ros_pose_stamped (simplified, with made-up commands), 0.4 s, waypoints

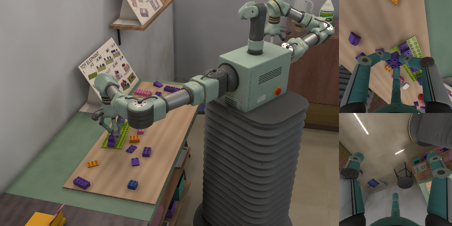R 262 -428 239, 0 0 -100, 37 93 0, 142, tips 0 -82 147, 71 41 147, -71 41 147. L 315 553 106, -3 -3 -100, 74 68 -4, 25, tips 0 17 143, 21 -8 145, -20 -8 145. Base. Camera -963 1225 1056, 68 -52 -52, -62 -78 -3
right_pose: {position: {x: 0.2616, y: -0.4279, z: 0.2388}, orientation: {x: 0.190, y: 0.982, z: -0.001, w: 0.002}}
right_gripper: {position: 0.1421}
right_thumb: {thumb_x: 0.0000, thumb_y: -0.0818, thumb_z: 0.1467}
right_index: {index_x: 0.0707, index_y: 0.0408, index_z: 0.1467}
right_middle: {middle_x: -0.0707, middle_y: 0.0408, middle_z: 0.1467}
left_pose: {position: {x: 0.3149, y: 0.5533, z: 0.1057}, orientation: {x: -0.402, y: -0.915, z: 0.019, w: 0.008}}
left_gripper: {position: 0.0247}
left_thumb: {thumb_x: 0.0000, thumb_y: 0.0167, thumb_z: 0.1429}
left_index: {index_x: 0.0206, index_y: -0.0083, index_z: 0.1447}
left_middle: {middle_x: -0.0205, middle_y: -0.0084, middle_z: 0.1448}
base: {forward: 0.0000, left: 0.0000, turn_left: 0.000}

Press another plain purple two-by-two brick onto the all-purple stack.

right_pose: {position: {x: 0.2608, y: -0.4280, z: 0.2389}, orientation: {x: 0.190, y: 0.982, z: 0.000, w: 0.002}}
left_pose: {position: {x: 0.3552, y: 0.5521, z: 0.0914}, orientation: {x: -0.399, y: -0.917, z: 0.019, w: 0.009}}
left_gripper: {position: 0.0098}
left_thumb: {thumb_x: 0.0000, thumb_y: 0.0010, thumb_z: 0.1344}
left_index: {index_x: -0.0104, index_y: 0.0047, index_z: 0.1248}
left_middle: {middle_x: 0.0105, middle_y: 0.0047, middle_z: 0.1248}
